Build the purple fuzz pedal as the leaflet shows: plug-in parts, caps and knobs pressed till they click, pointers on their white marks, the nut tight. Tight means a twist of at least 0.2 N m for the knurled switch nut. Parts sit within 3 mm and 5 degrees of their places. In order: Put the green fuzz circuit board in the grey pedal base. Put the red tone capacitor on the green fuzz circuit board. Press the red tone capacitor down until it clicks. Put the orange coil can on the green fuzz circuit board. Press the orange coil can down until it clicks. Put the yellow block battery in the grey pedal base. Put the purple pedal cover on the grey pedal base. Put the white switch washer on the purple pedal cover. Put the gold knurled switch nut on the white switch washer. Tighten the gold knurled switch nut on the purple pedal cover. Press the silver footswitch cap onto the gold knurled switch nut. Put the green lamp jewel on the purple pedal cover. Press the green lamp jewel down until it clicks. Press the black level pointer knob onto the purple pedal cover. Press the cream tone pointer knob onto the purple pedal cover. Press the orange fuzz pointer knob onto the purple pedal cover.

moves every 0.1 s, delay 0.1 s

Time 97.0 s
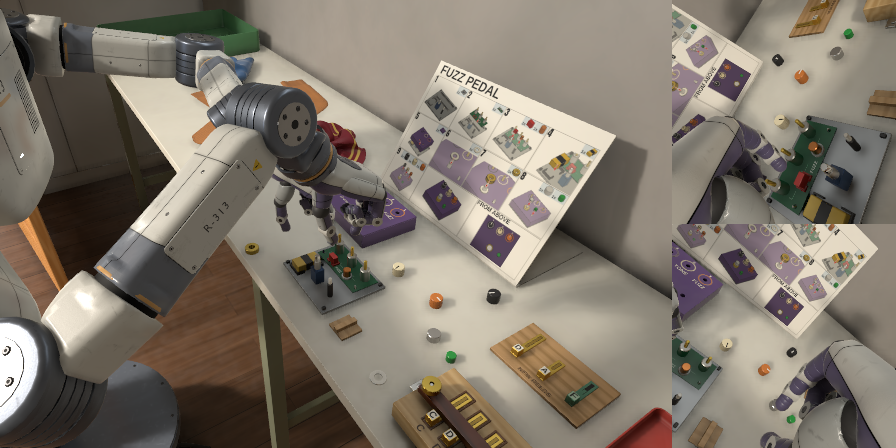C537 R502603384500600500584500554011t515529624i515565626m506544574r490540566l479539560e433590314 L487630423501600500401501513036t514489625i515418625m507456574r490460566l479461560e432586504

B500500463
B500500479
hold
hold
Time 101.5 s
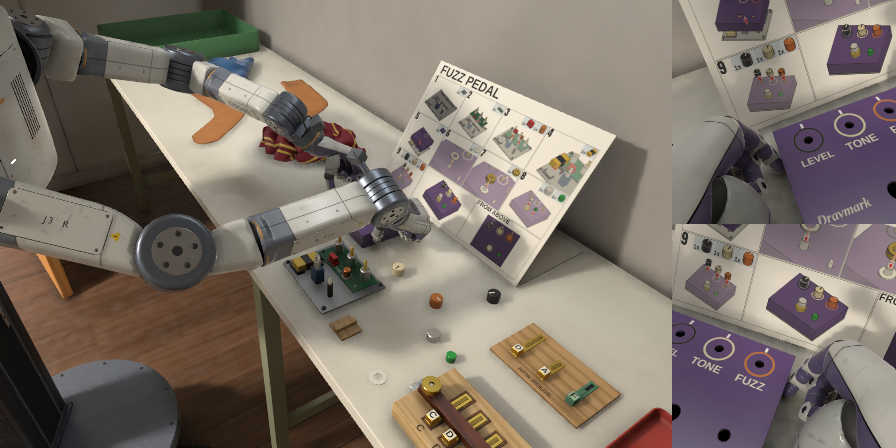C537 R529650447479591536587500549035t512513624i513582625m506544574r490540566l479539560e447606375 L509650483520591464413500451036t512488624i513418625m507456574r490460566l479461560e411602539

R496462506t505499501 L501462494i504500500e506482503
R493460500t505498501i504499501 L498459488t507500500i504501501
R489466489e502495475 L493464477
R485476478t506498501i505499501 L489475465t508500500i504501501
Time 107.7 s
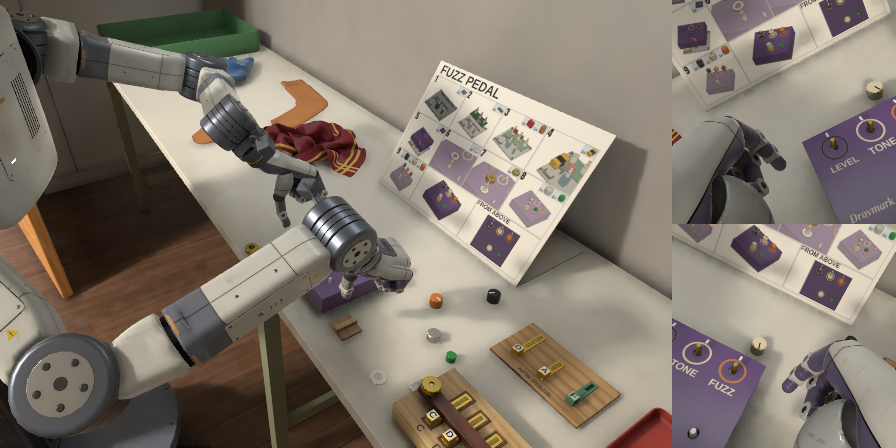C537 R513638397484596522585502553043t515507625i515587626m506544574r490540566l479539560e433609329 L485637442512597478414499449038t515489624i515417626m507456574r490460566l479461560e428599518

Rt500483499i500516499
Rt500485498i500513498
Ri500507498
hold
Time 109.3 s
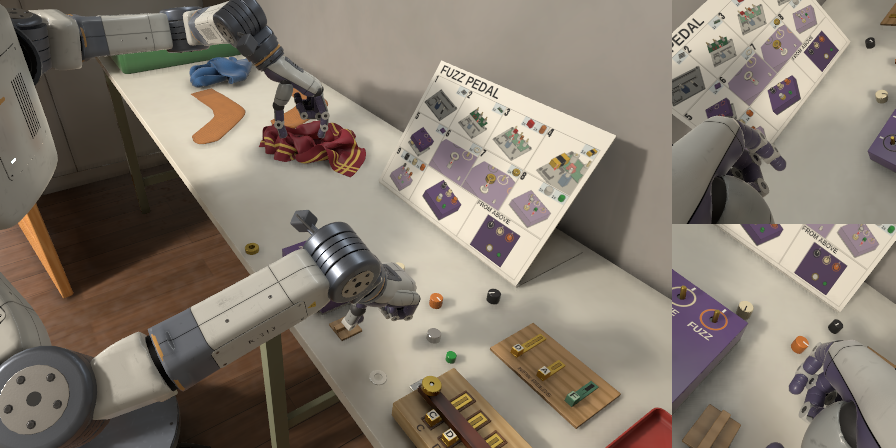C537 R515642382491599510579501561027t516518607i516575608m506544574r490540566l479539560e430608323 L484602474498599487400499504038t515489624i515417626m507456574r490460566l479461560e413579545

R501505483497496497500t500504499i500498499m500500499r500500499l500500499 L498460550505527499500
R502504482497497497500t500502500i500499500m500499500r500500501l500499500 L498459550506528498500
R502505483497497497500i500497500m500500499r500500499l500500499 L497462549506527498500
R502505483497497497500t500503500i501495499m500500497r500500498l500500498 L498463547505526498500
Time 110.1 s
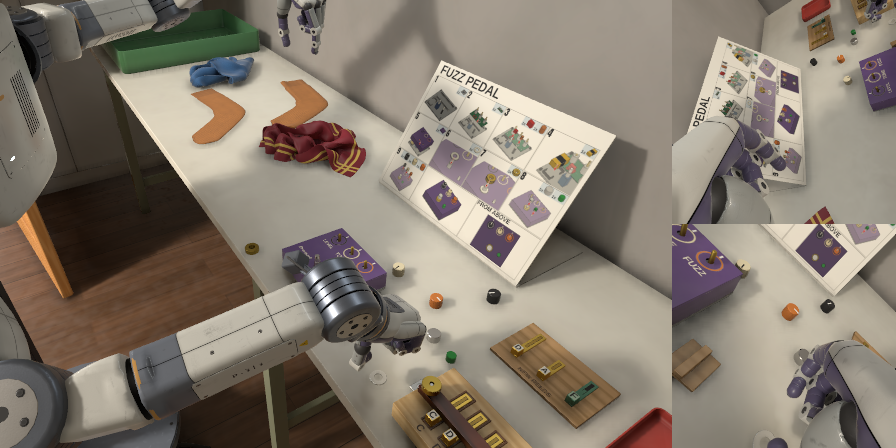C537 R516647368499600502573500568023t516520606i517573608m506543575r490540566l479539560e426607318 L482576508500600500422500562038t515489624i515417626m507456574r490460566l479461560e402570554

R501514491498498499500
R501517496 L500500500
R500518499 L500500500
R500518500
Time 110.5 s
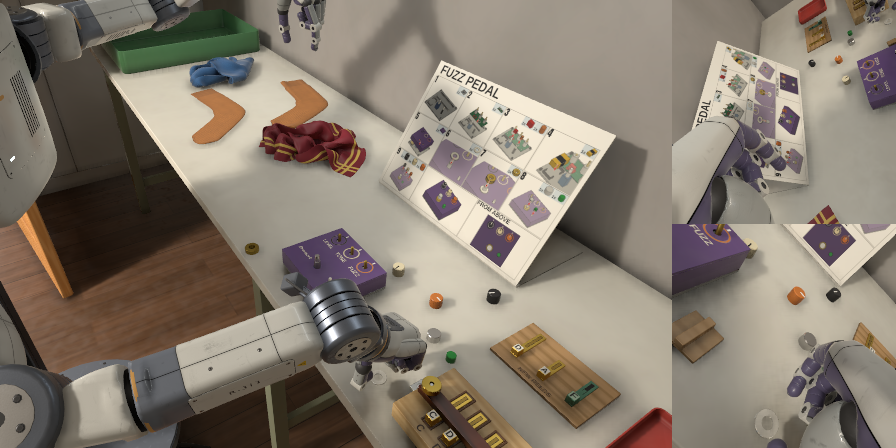C537 R516653365499600500572501570024t516520606i517574608m506543574r490540566l479539560e425609318 L482575508500600500422500563038t515489624i515417626m507456574r490460566l479461560e402570554

R500511501500500499500
hold
hold
hold
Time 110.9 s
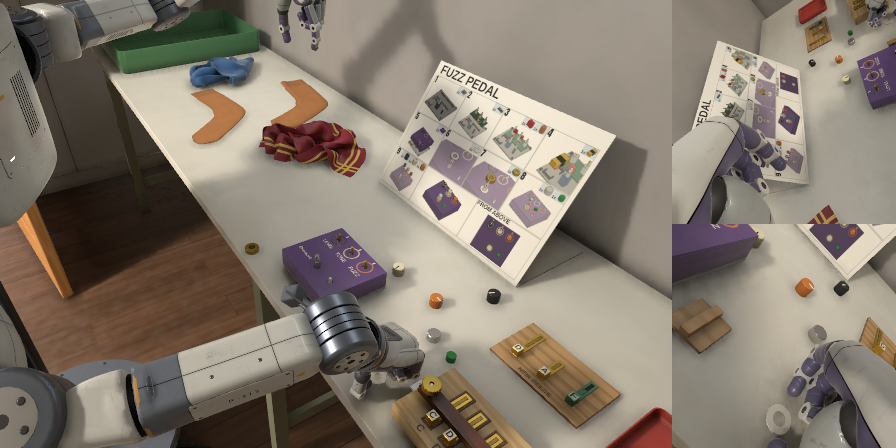C537 R516656365500600500572500570024t516520606i517574608m506543574r490540566l479539560e424610319 L482575508500600500422500562038t515489624i515417626m507456574r490460566l479461560e402570554

R500500500
R499501500
R499502501
R499503501
R500503501
R500503500
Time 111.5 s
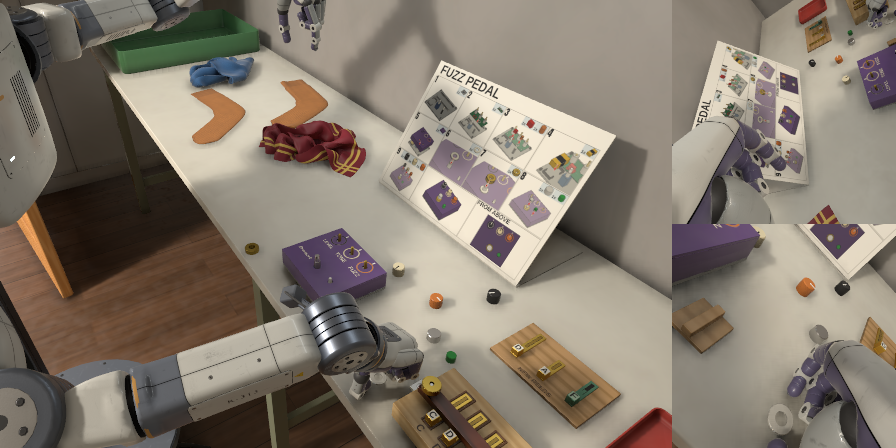C537 R516657366500600500572500570024t516520606i517574608m506543574r490540566l479539560e424610319 L482576508500600500422500562038t515489624i515417626m507456574r490460566l479461560e402570554

R500503500
R500503499
R500504499
R500500500
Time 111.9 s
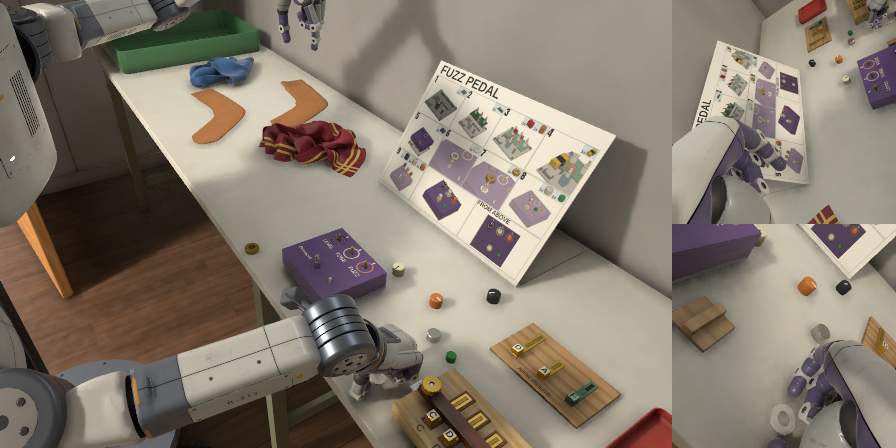C537 R516657366501600500572499570024t516520606i517574607m506543574r490540566l479539560e424611319 L482575508500600500422500562038t515489624i515417626m507456574r490460566l479461560e402570554

Ri499500500
hold
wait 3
Rt500504500i500495500
Rt501504500
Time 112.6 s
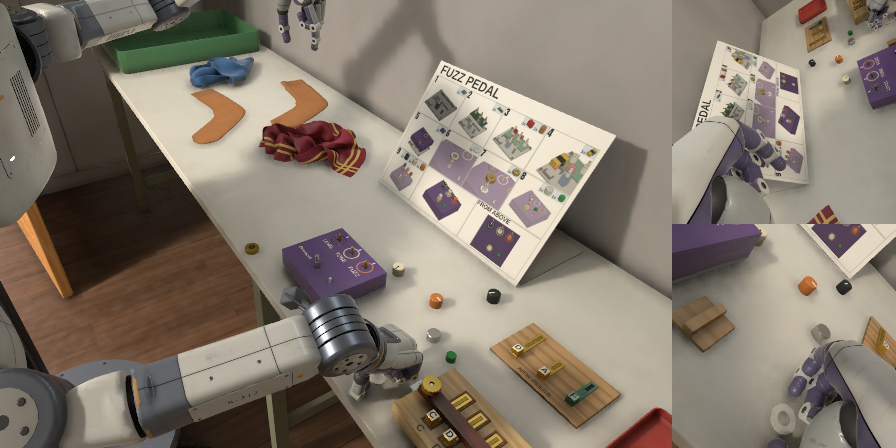C537 R516657366500600500572500570023t516520606i516573607m506543574r490540566l479539560e424611319 L482576508500600500422500562038t515489624i515417626m507456574r490460566l479461560e402570554

Rt501505500i501495500
Ri501495500
Rt500502500
Rt500502500i500495500
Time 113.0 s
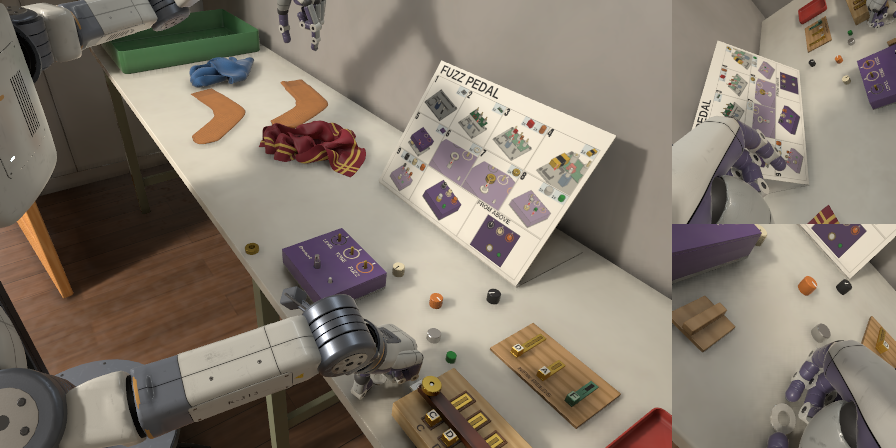C537 R516657366500600500572500570015t517525606i518566607m506543574r490540566l479539560e424611319 L482576508500600500422500562038t515489624i515417626m507456574r490460566l479461560e402570554

Rt500503500i500495500
Rt500503500
Rt500504500i500495500
Rt500501499i500498499m500500499
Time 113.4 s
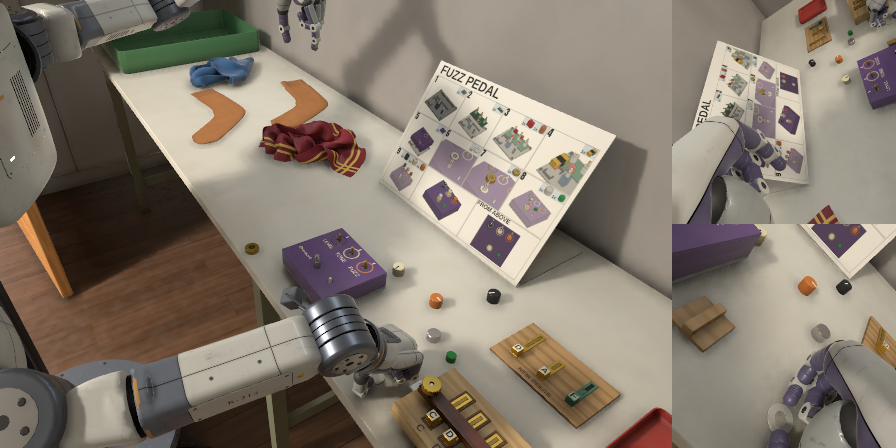C537 R516657366500600500572500570011t517527607i518563608m506543574r490540566l479539560e424611319 L482575508500600500422500562038t515489624i515417626m507456574r490460566l479461560e402570554

R499501499t501503498i501496498m500500497r500500497l500500497
Rm500500497l501500497
R500501500t500505498i501495498m500500497r500500497
R500502500i501494498m500500497r500500497l501501498
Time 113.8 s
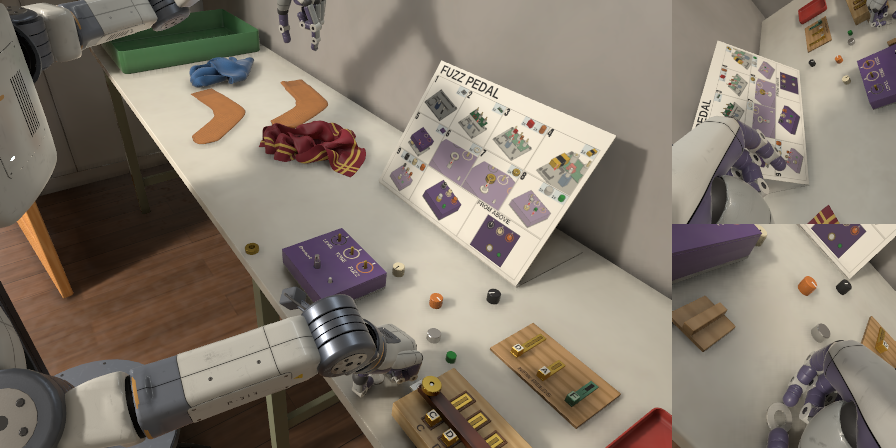C537 R516657365500600500572500570010t518528607i518563608m506543571r490540563l479539557e424611319 L482576508500600500422500562038t515489624i515417626m507456574r490460566l479461560e402570554

hold
R500502500m500500497r500500497l500500498
Rm500500497l500500498
hold
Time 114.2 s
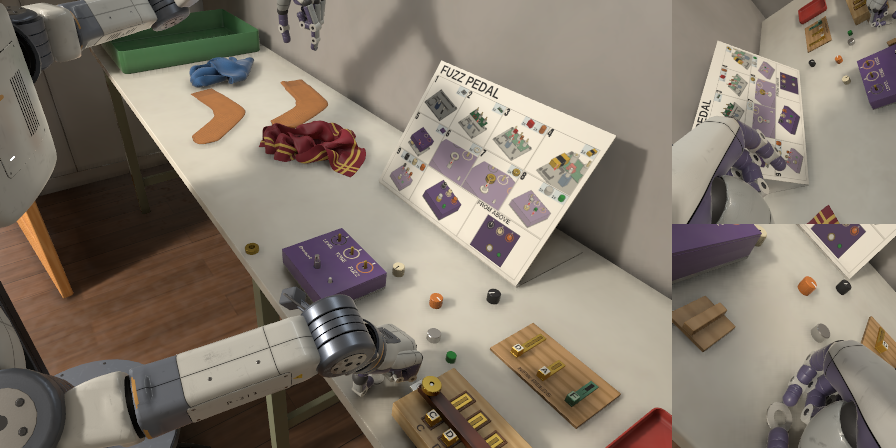C537 R516657365500600500572500569010t518528607i518563608m506543568r490540560l479540555e424611319 L482575508500600500422500562038t515489624i515417626m507456574r490460566l479461560e402570554

Rt499504498m500501498r500501498l500501498
hold
hold
R500491501m500500499r499502499
R498481506
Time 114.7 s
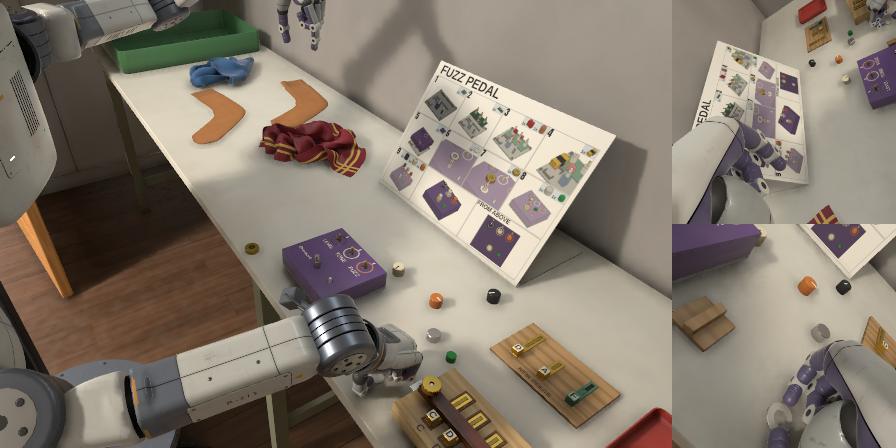C537 R516657366500600500572500570010t518528607i518563609m506544565r490541558l479541552e424610318 L482576508500600500422500562038t515489624i515417626m507456574r490460566l479461560e402570554

R491474521
R482476538
R476478551
R474479557500499501500
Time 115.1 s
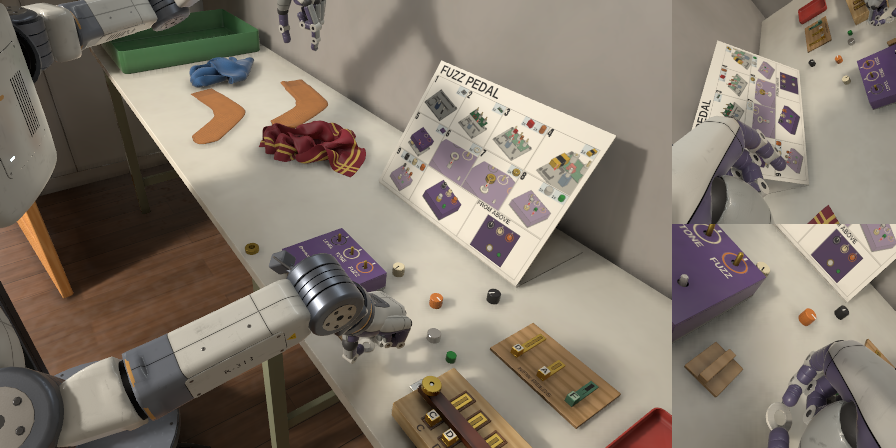C537 R510647379501600500572500569010t517528607i518563609m506544565r490542557l479541552e425609318 L482575508500600500422500562038t515489624i515417626m507456574r490460566l479461560e402570554

R473480560
R474480559
R475480556
R476484552
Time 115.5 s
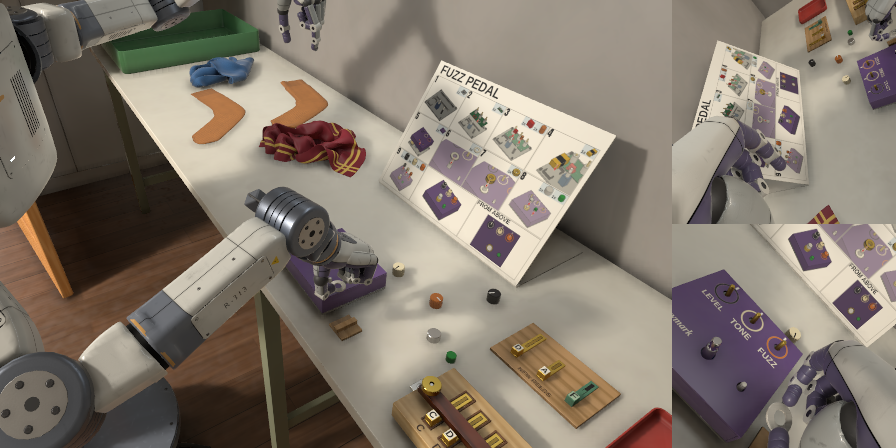C537 R499638402500600500571500570010t517528607i518563609m506544565r490542557l479541552e430611326 L483576508500600500422500562038t515489624i515417626m507456574r490460566l479461560e402570554

R483496538
R489508524
R495510510
hold
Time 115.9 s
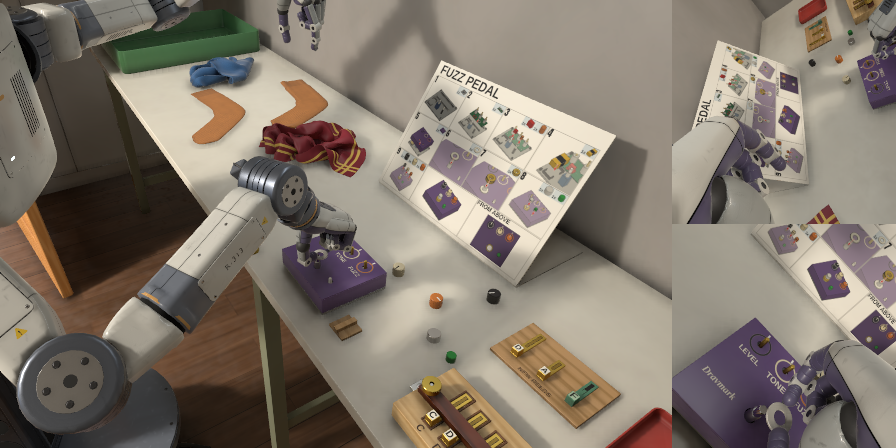C537 R494639414500600500571501570010t517528607i518563609m506544565r490542557l479541552e432613332 L483576508500600500422500562038t515489624i515417626m507456574r490460566l479461560e402570554

hold
hold
R500500501
R500500502501500499500
R499501504
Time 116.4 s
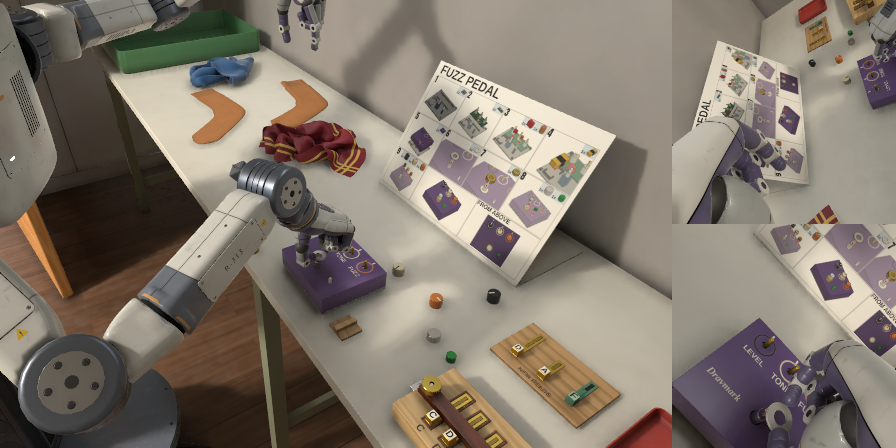C537 R494639414500600500571500570010t517528607i518563609m506544565r490542557l479541552e432614332 L483576508500600500422500562038t515489624i515417626m507456574r490460566l479461560e402570554

R498501504502500499500
R498501505502500498500
R499503503
R500505501
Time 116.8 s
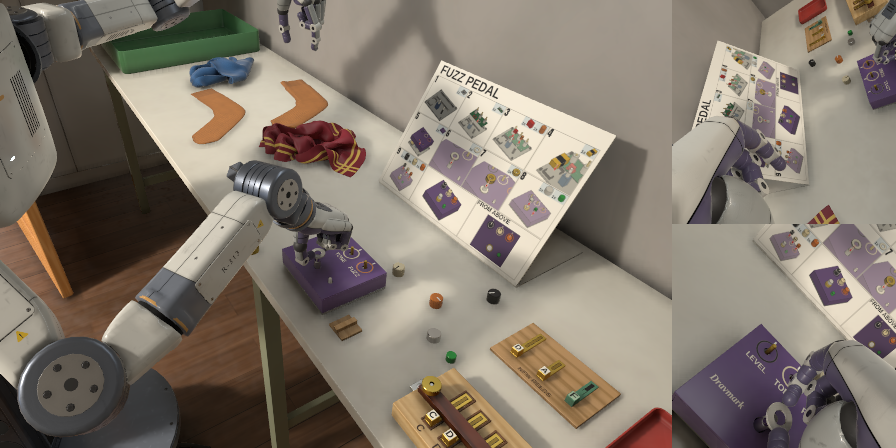C537 R493640416502600502571497570010t517528607i518563609m506544565r490542557l479541552e431615332 L482576508500600500422500562038t515489624i515417626m507456574r490460566l479461560e402570554

R500505500
R500505500
R500505500
R500505500
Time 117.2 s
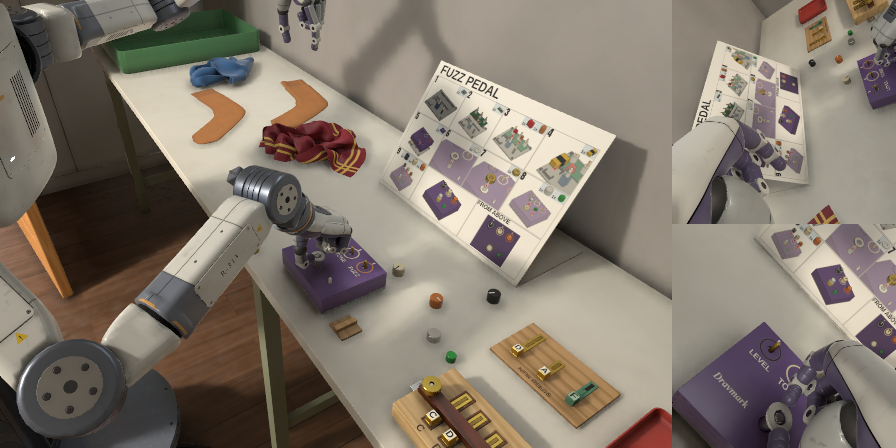C537 R493642416502600502571497570010t517528607i518563609m506544565r490542557l479541552e430616332 L482576508500600500422500562038t515489624i515417626m507456574r490460566l479461560e402570554

R500505500
R500505500
R500505500
R500504500
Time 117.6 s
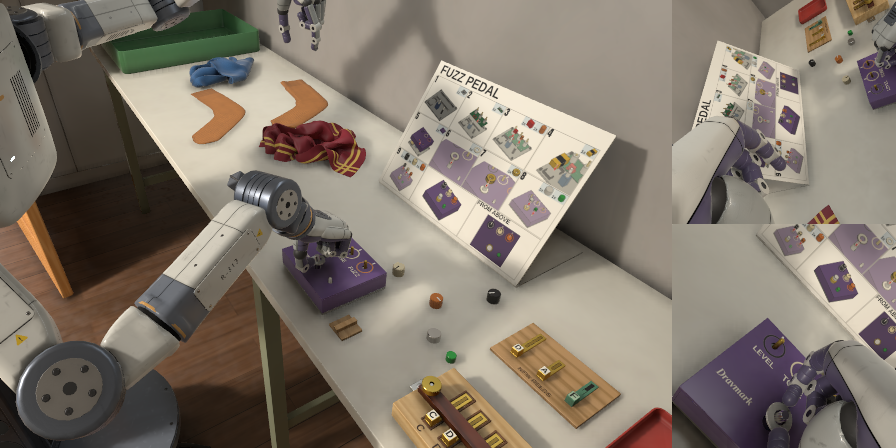C537 R493644416502600502571497570010t517528607i518563609m506544565r490542557l479541552e430616332 L482576508500600500422500562038t515489624i515417626m507456574r490460566l479461560e402570554

R500505500
R500505500
R500505500
R500505500
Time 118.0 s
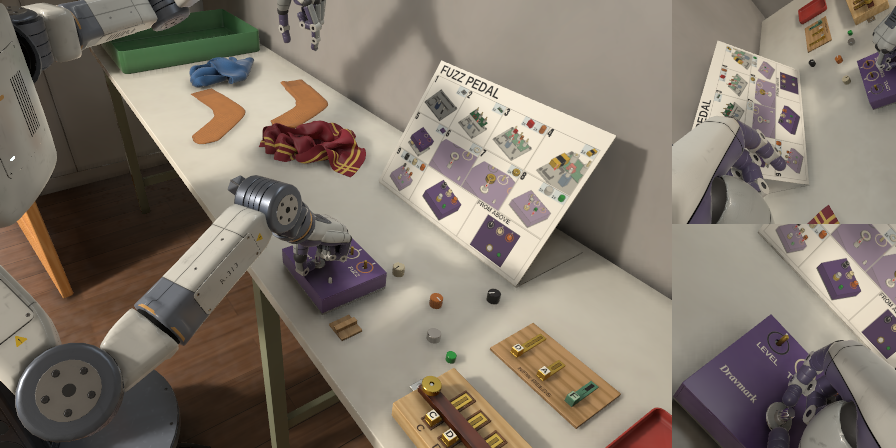C537 R493646416502600502571497570010t517528607i518563609m506544565r490542557l479541552e429617332 L483576508500600500422500562038t515489624i515417626m507456574r490460566l479461560e402570554

R500505500
R500504500
R500503500
hold
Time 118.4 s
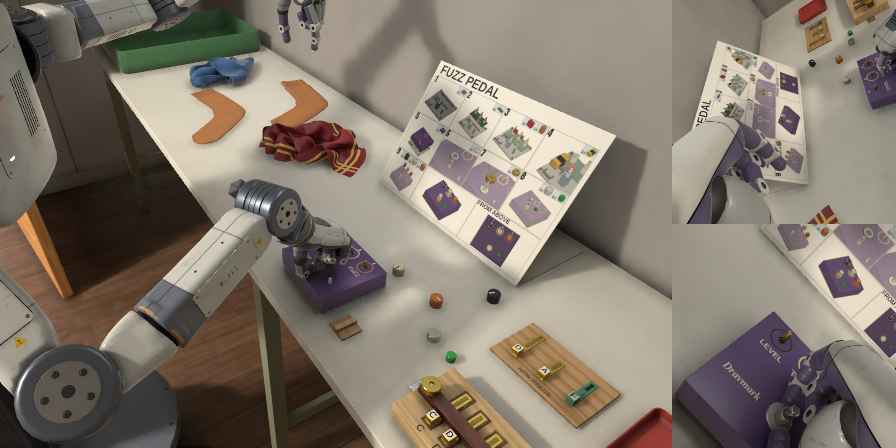C537 R493647416503600502571496570010t517528607i518563609m506544565r490542557l479541552e429618332 L482575508500600500422500562038t515489624i515417626m507456574r490460566l479461560e402570554

R500500500
hold
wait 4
Rt500503499i501494497
Rt500501500i500497499
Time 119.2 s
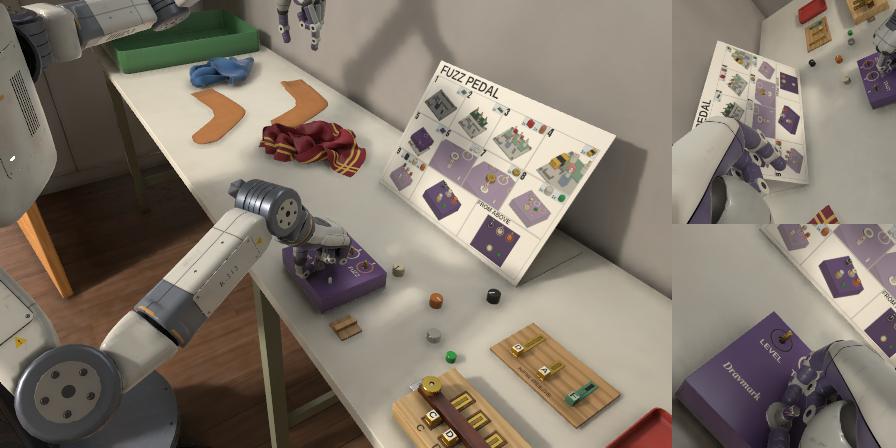C537 R493647416502600502571497570010t517528607i518563609m506544565r490542557l479541552e429618332 L482576508500600500422500562038t515489624i515417626m507456574r490460566l479461560e402570554

Rt500499500i500501500
Rt500497500i500503500
Rt500495500i500505500
Rt499492500i499510499m500499503r500500502l500500502
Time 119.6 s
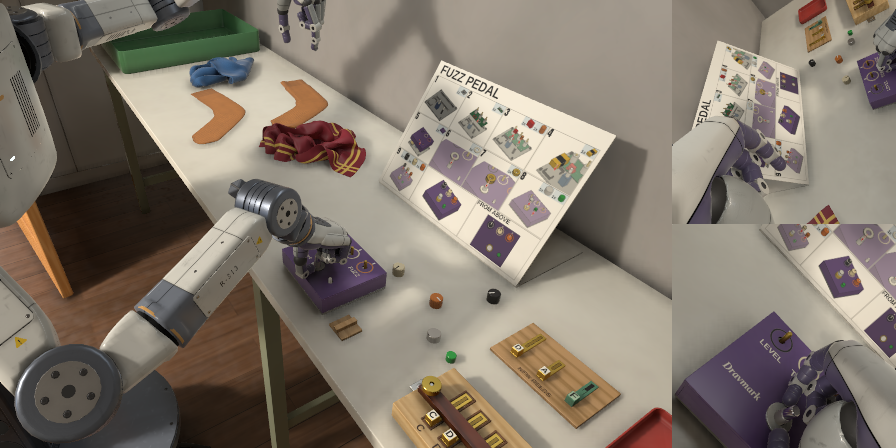C537 R493647416502600502571497570013t517527607i518565609m506544565r490542557l479541552e429618332 L482576508500600500422500562038t515489624i515417626m507456574r490460566l479461560e402570554

Rt499491501m500500506r500500504l501498503
Rt499493500i499504499m500500506l500498505
Rt499495499m500500506r500500503l500499504
hold
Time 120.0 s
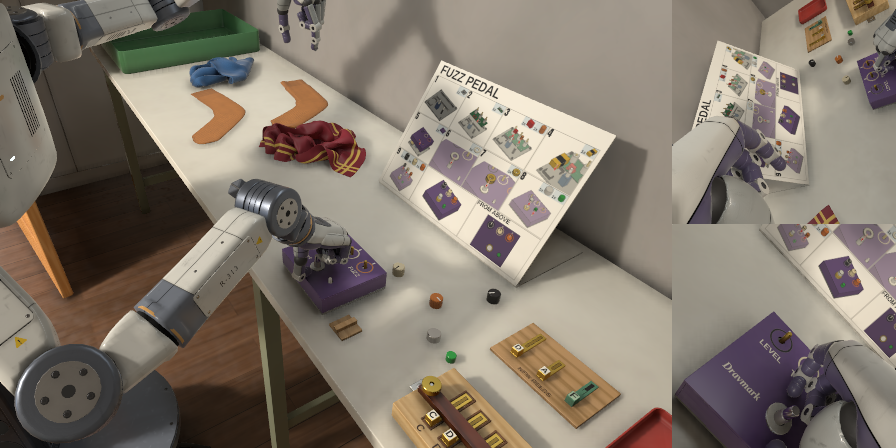C537 R493647416502600502571497570026t516518607i517573608m506544571r490542561l478539556e429618332 L482575508500600500422500562038t515489624i515417626m507456574r490460566l479461560e402570554

R500499500t500499499r500500502l501500502
R500491500t500500499m500500501r500500502
R500479500t501502499
R491475502t501503500r500499501l500500501
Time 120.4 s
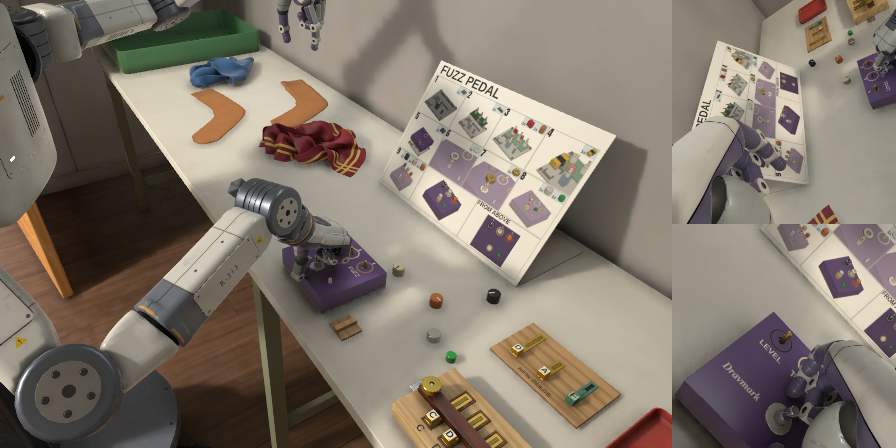C537 R493645416502600502571497570026t516517606i517573608m506543574r490542564l479539559e430616332 L483576508500600500422500562038t515489624i515417626m507456574r490460566l479461560e402570554

R478480506t501503500r500499501
R478490505t500502500
R488496502r500499501
hold
